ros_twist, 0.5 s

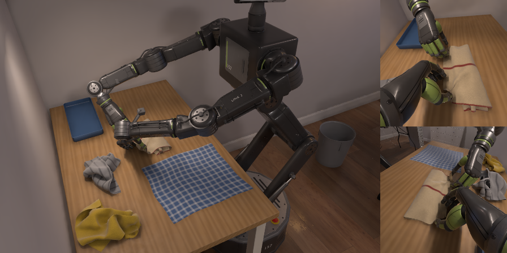R 515 -224 818, -46 -5 -89, 0 100 -6, 44, tips 15 17 124, 21 77 125, 4 76 125, -12 77 121, -28 79 109. L 515 -76 815, -48 -6 -87, -35 93 13, 44, tips 15 -17 124, 21 -77 126, 4 -76 125, -13 -77 121, -27 -79 109. Base. Camera 716 948 1672, -31 -73 -60, -91 42 -4

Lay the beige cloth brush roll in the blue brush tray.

right_twist: {linear: {x: -0.002, y: -0.005, z: 0.037}, angular: {x: 0.00, y: 0.00, z: 0.00}}
right_gripper: {position: 0.076}
right_thumb: {thumb_x: 0.000, thumb_y: -0.041, thumb_z: 0.000}
right_index: {index_x: 0.000, index_y: 0.039, index_z: 0.000}
right_middle: {middle_x: 0.000, middle_y: 0.043, middle_z: 0.000}
right_ring: {ring_x: -0.001, ring_y: 0.038, ring_z: 0.000}
right_little: {little_x: 0.001, little_y: 0.034, little_z: -0.005}
left_twist: {linear: {x: -0.001, y: 0.003, z: 0.033}, angular: {x: 0.00, y: 0.00, z: 0.00}}
left_gripper: {position: 0.044}
left_thumb: {thumb_x: 0.000, thumb_y: 0.000, thumb_z: 0.000}
left_index: {index_x: 0.000, index_y: 0.000, index_z: 0.000}
left_middle: {middle_x: 0.000, middle_y: 0.000, middle_z: 0.000}
left_ring: {ring_x: 0.000, ring_y: 0.000, ring_z: 0.000}
left_little: {little_x: 0.000, little_y: 0.000, little_z: 0.000}
cmd_vel: {linear: {x: 0.000, y: 0.000}, angular: {z: 0.000}}
